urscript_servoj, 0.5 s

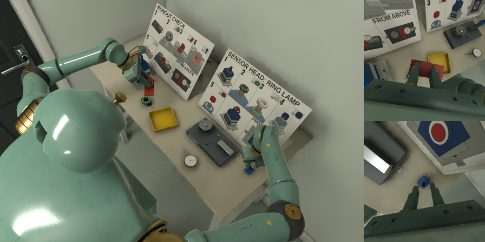R joints 79 29 -90 73 -129 93 -34, 550 -185 902, 1 0 -100, 78 -62 1, 30. L joints 30 69 -23 110 -120 78 -38, 486 345 1023, 42 -38 -82, -67 -74 0, 23. Torso joints 375. Base. Camera 33 -311 1827, 41 41 -81, 71 -70 0
servoj([1.3834, 0.4974, -1.5767, 1.2684, -2.2596, 1.6287, -0.5901]) # right
rq_move(186) # right
servoj([0.5317, 1.2010, -0.4029, 1.9140, -2.0904, 1.3633, -0.6699]) # left
rq_move(201) # left
set_torso([0.375])
set_base([0.000, 0.000, 0.0000])

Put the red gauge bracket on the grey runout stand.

servoj([0.8682, 0.8972, -0.6872, 1.8553, -2.2132, 1.5602, -0.8241]) # left
rq_move(255) # left
set_base([0.000, 0.000, -0.0001])
